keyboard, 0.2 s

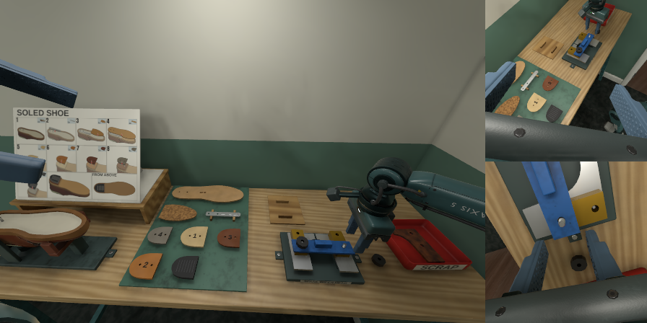R 292 431 302, 1 100 2, 12 -2 99, 45. L -188 65 170, 72 56 42, 35 23 -91, 110. Base. Camera 532, 0 54 84, 100 0 0

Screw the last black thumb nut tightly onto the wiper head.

R> d29 f9 s1 q23
